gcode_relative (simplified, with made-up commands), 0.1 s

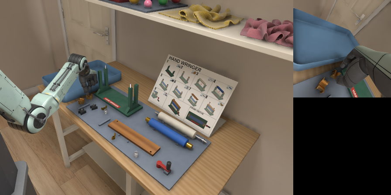R 588 -331 68, -2 -5 -100, 92 -40 0, 19, tips 19 30 149, 20 83 151, 8 52 89, -13 48 80. Base. Camera -455 -267 713, 77 -32 -56, -34 -94 6

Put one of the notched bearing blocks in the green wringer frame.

G91 G1 X-0.2 Y0.0 Z-7.4
